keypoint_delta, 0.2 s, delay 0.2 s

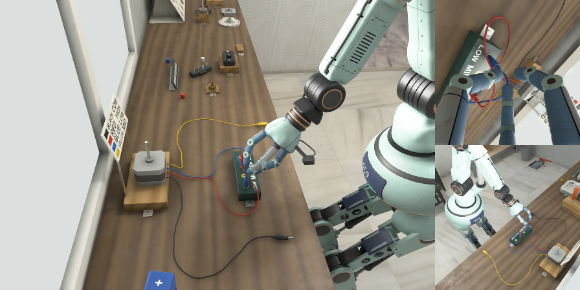R 91 619 657, -63 75 -22, -74 -66 -14, 19, tips 0 -16 147, 16 10 148, -16 9 148. Base. Camera 723, 0 64 77, 100 0 0

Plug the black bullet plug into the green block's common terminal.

R470442472572527498565553504i499499499m501499499 B500500500
